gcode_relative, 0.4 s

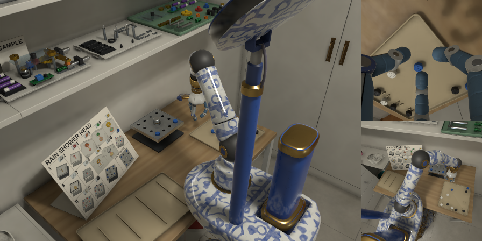R 461 -288 123, 0 0 -100, 31 -95 0, 33, tips 0 -25 147, 21 12 146, -21 12 147. Base. Camera -408 829 1118, 53 -61 -59, -76 -65 -2

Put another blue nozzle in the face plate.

G91 G1 X-51.1 Y-47.3 Z-40.0 A0.0 B0.0 C0.0 S33.1
